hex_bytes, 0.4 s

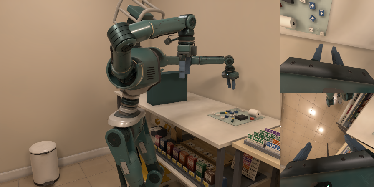R 188 164 990, 0 100 0, 36 0 93, 110. L 666 389 1686, 21 97 13, -45 -2 89, 30. Base. Camera 562, 0 24 97, 100 2 0

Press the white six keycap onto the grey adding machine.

8008008008008008000007E16AEC617EF5EE71EB99800800800
